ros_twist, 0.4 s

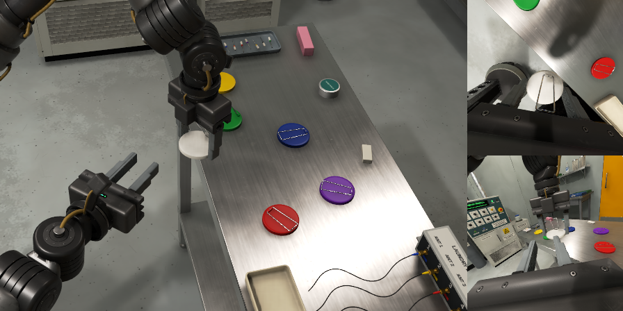R 473 264 164, -2 100 -7, 100 2 0, 33. L 500 400 123, -1 0 -100, 97 -23 -1, 68. Camera 922 -295 948, -31 61 -73, 87 50 5

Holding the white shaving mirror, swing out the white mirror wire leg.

right_twist: {linear: {x: 0.001, y: -0.006, z: -0.009}, angular: {x: -0.01, y: 0.00, z: 0.01}}
right_gripper: {position: 0.033}
left_twist: {linear: {x: 0.098, y: 0.166, z: -0.088}, angular: {x: -0.01, y: 0.00, z: -1.22}}
left_gripper: {position: 0.058}
